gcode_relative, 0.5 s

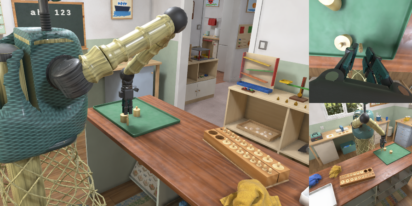R 484 70 107, -1 -1 -100, -20 -98 1, 24. Base. Camera -284 -1191 727, 57 74 -36, 80 -60 3

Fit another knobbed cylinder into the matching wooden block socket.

G91 G1 X0.3 Y-0.3 Z-22.8
